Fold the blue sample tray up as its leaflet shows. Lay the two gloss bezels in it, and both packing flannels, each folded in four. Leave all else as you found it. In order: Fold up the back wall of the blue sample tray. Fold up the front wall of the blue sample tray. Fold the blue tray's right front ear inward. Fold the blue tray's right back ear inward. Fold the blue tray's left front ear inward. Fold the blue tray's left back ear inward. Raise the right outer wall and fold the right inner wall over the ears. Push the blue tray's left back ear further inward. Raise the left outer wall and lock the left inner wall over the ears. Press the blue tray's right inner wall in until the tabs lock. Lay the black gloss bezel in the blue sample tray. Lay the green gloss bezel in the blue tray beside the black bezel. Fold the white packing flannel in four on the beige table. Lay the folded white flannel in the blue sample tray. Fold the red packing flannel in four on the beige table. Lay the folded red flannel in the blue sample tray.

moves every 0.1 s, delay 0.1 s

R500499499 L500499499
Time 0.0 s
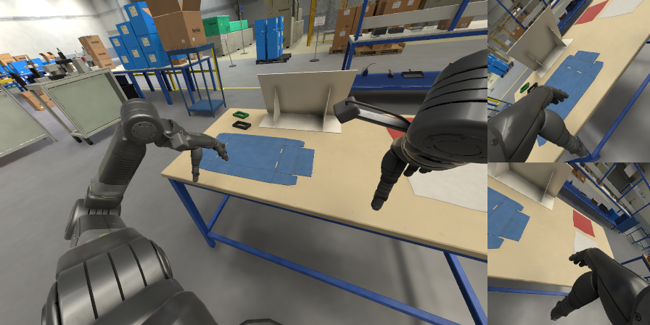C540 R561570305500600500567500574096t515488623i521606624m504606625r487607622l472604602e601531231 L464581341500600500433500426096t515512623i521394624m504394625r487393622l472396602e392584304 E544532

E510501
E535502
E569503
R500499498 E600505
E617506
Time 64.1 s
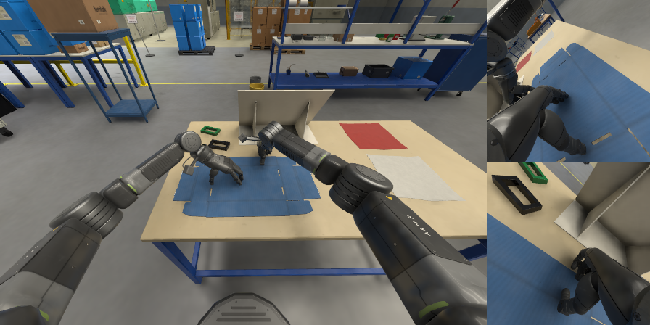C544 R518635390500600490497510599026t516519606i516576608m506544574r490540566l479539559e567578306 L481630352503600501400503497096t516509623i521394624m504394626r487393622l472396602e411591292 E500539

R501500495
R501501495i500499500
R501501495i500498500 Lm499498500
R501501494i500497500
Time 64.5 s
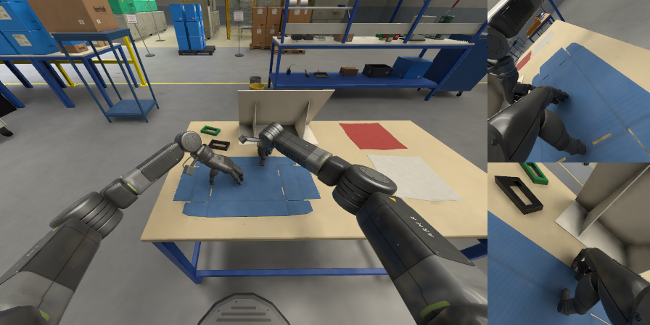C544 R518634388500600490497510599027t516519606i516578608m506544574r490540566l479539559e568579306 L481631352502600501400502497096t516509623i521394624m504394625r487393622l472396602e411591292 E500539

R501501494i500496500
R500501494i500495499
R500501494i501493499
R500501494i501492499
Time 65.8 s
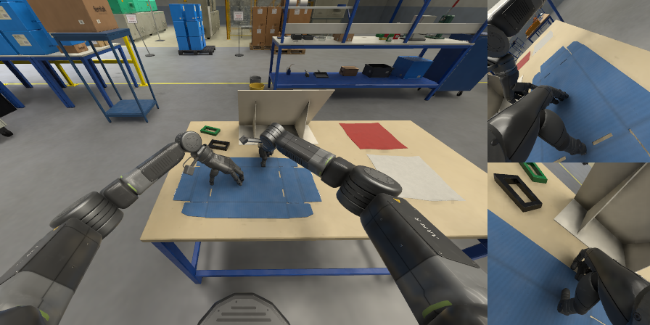C544 R519634387500600491498509600026t516519606i516576608m506544574r490540566l479539559e570579305 L481630352502600501400502498096t516509623i521394624m505392625r487393622l472396602e411591292 E500539

Lm496503501
hold
Ri501492497 Lm496504501
hold
Ri501492497
Lm496505501
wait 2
Lt499498500m497505501
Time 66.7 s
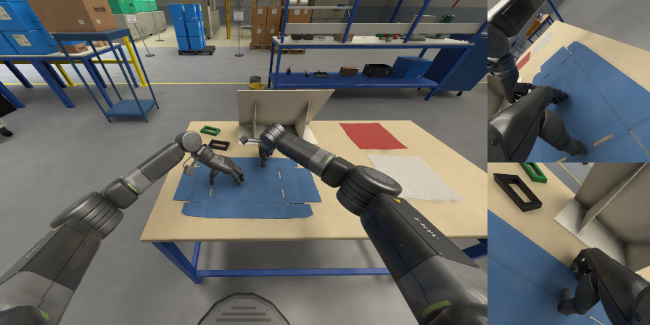C544 R519634387500600490498509600026t516519606i516575607m506544574r490540566l479539559e570579305 L481631352502600501400502498096t516509623i521394624m504392625r487393622l472396602e411591292 E500539

Ri501493497
Lm497506502
Lt499497501m497506502
hold
Lm497506502
hold
Ri501494498 Lm497506502
Lt499498500
Lm497507502
hold
Lt499498500
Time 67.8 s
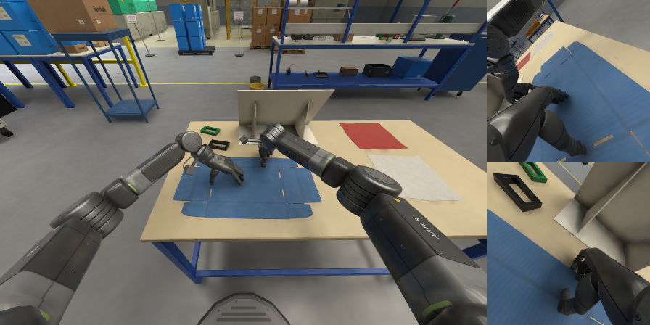C544 R519634387500600490498509600026t516519607i516574607m506544574r490540566l479539559e570579305 L481631352502600501400502498096t515510623i521394624m504393625r487393622l472396602e411591292 E500539

R497498498 Lm498507501
R497496498i501495499
R497495497
R498494497 Lm498507502
R498494498
R498494498
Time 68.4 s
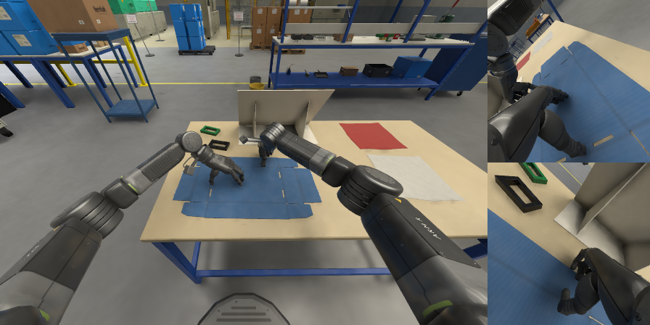C544 R519633386500600490497510600026t516519607i516575608m506544574r490540566l479539559e571579305 L481631352502600501400502498096t515510623i521394624m504393625r487393622l472396602e411591292 E500539

R498494497
R500494498i499502501
Ri499505501
L498508500m498508502
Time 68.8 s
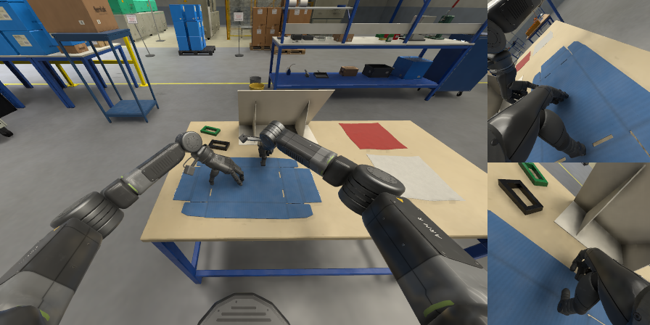C544 R519631386500600491497509600024t516519607i517571607m506544574r490540566l479539559e571578306 L481631352502600501400502498096t515510623i521394624m504393625r487393622l472396602e411591293 E500539

hold
R500499500
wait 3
R500499500
R500499501 Lt500498501
hold
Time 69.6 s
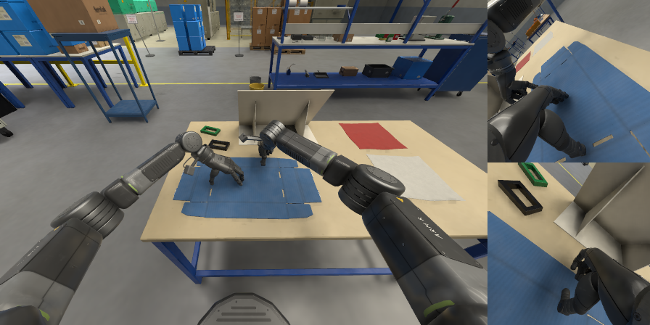C544 R519631386500600491497509600026t516519607i516575607m506544574r490540566l479539559e571578306 L481631352502600501400502498096t515510623i521394624m504393625r487393622l472396602e411591293 E500539

hold
Lt500498500
Lm498508502
hold
hold
R500500499
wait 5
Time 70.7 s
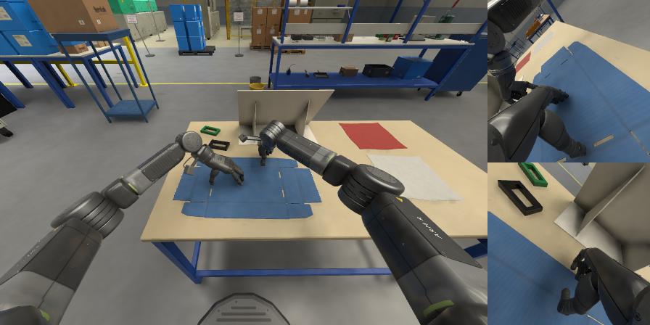C544 R519631386500600491497509600026t516518607i516575607m506544574r490540566l479539559e571578306 L481631352503600501400503498096t515510622i521394624m504394625r487393622l472396602e411591293 E500539

hold
hold
R500499500
hold
hold
hold
Lm499508502
hold
hold
Lm498508502
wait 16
Lm497509502
hold
hold
hold
hold
hold
hold
hold
hold
hold
Lm498509501
hold
hold
Lm498508502
hold
hold
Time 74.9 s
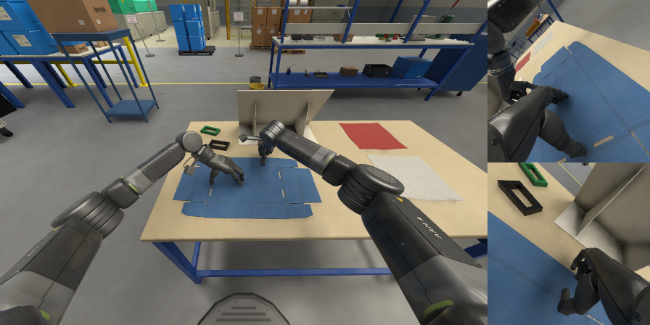C544 R519631386500600491497509600026t516518607i516575607m506544574r490540566l479539559e571578306 L481631352502600501400502498096t515510622i521394624m504394625r487393622l472396602e411591293 E500539

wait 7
Lt501498501
hold
hold
hold
hold
Lm498508503
hold
Lt500498500
Lm498508502
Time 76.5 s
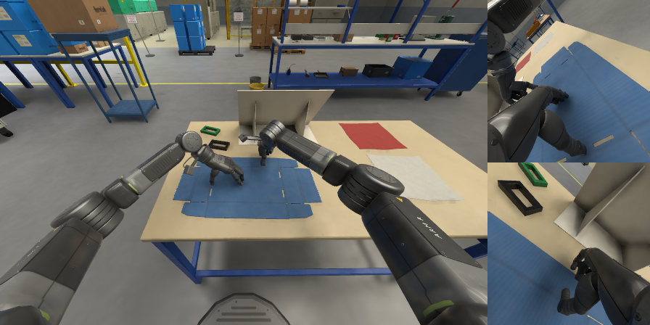C544 R519631386500600491497509600026t516518607i516575607m506544574r490540566l479539559e571578306 L481630352503600501400503498096t516509623i521394624m504394626r487393622l472396602e411591293 E500539

R500498498
R501491490501500500500
R501485481502500500500 Lm498508501
R501482471503501500500
R499484465
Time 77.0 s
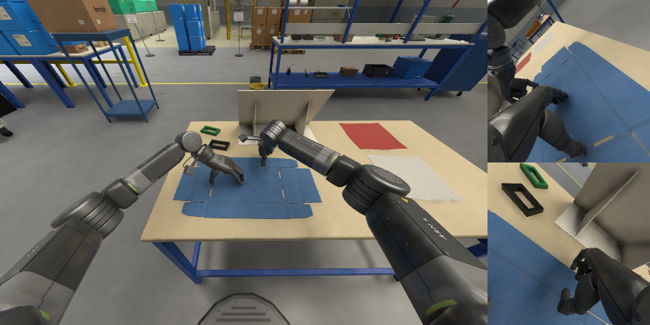C544 R519628383500600492497508600026t516518607i516575607m506544574r490540566l479539559e575578305 L481630352503600501400503498096t516510623i521394624m504394626r487393622l472396602e411591292 E500539

R498486460502501500500
R497489458502500500500e525500491
R497492458503500500500e522500491
R497494457502500500500
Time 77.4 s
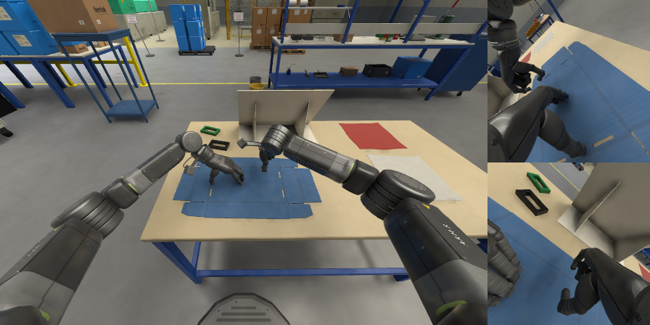C544 R518623369500600496498504600026t516518607i516575607m506544574r490540566l479539559e585579302 L481630352503600501400503498096t516510622i521394624m504394625r487393622l472396602e411591293 E500539

R497496457502501500500
R496498457502501500500
R496500458503500499500
R496501457503500499500
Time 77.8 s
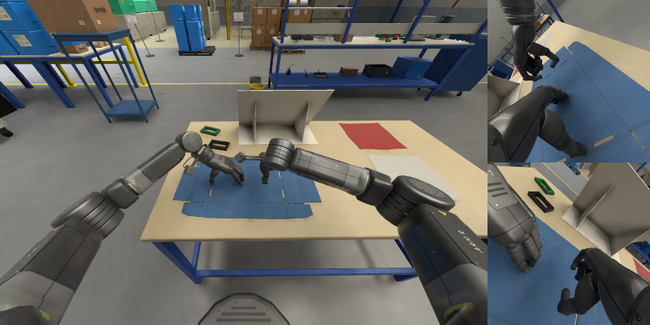C544 R517621353499600500499500600026t516518607i516575607m506544574r490540566l479539559e591580298 L481631352503600501400503498096t516510622i521394624m504394625r487393622l472396602e411591293 E500539

R496503457e507506494
R495505457502501500500e504507495 Lm498507502
R495509459502501500500e502509495
R495513460503501500500e499514495
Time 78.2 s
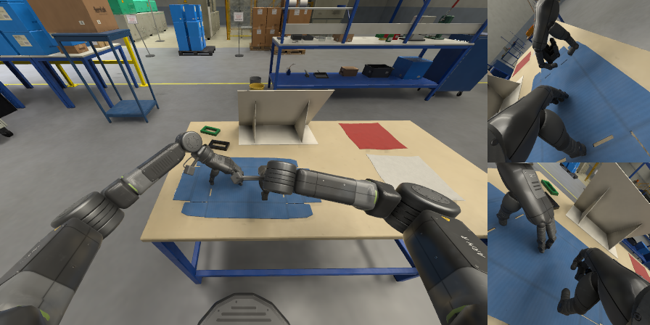C544 R516622337500600504499496600026t516518607i516575607m506544574r490540566l479539559e594583296 L481631352503600501400503498096t515510622i521394624m504394625r487393622l472396602e411591293 E500539

R494518464e497516494
R494523468502500500500e495519494
R495522479502500500500e495516494 Lm498507501
R496520488
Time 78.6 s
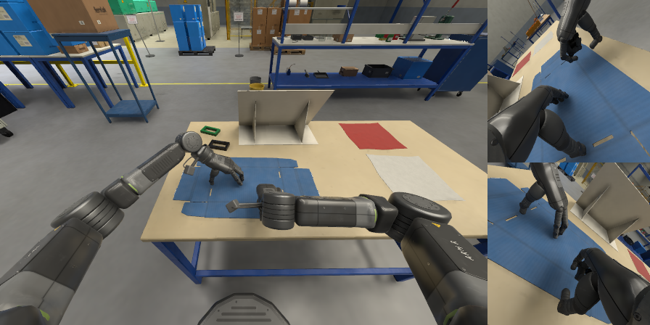C544 R514629323500600507500493600026t516518607i516575607m506544574r490540566l479539559e594589294 L481631352503600501400503498096t515510623i521394624m504393625r487393622l472396602e411591293 E500539

R498511497
R499505499
hold
Lm498507502
